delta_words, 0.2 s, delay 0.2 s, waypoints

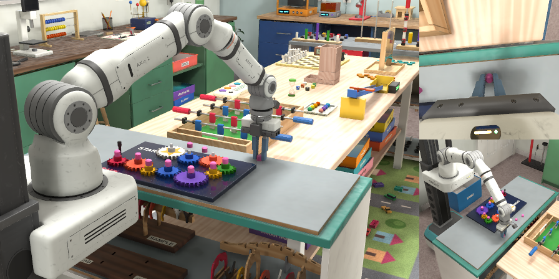R 156 609 1558, 0 100 0, 87 0 -49, 17. Base. Camera 637, 0 34 94, 100 0 0

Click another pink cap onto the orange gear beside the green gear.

R left 20 up 48 near 10 tipaway 0 close 17 B500500500
